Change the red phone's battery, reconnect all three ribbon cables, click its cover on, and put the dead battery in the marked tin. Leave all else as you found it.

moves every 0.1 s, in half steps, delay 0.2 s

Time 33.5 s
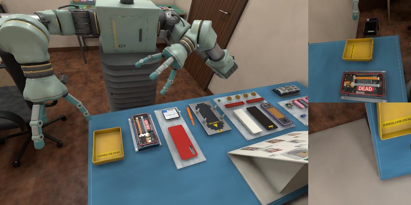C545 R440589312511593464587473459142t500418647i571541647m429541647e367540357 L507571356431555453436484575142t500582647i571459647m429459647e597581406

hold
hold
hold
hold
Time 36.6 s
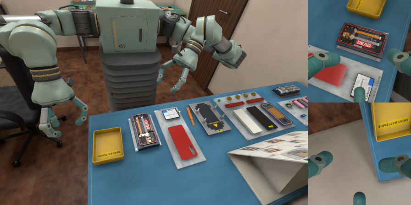C545 R444591312511593464587473458057t500454646i528516634m472516634e370540354 L528583360460581458412478543061t500546647i530483647m470482647e606570413

R510500504t500512490i497498500m503498500 L547524516516474485500t500487500i495503500m505503500
R510500504t500510493 L547522516516474485500t500487500
R510502503t500507498i499500500m501500500 L545524515516474485500t500490497i485509494m515509494
R510502503t500502501i490494495m510495495 L545524515514474486500t500497500i499501500m502501500
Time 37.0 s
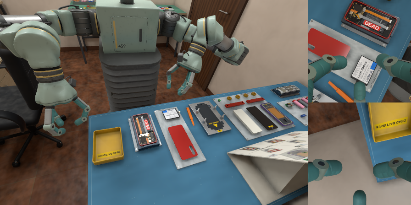C545 R446592312511593464587473458040t500470634i523513633m477513633e372540353 L536588363472588462405482527040t500530647i523487647m477487647e608566416

R510502503t500494503i499500500m501500500 L546524514513474484500t500498500
R510502504t500499499 L546524514513474484500
R510502504t500503498m496502502 L546526514515474483500
R510502504 L546528512515474483500
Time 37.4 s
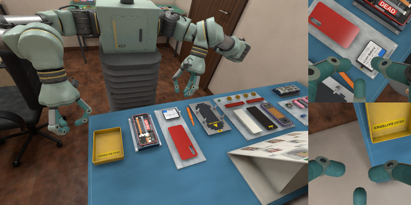C545 R447593312511593464587473458036t500469635i520512632m480512632e373540352 L544592365485593466401489511032t500525647i521488647m480488647e609564418

R510500503 L545530510516474485500
R510500503i501500500 L545534504518476486500
R508500503 L544542497522478489500
R508500503 L541548490525482492500e493512488
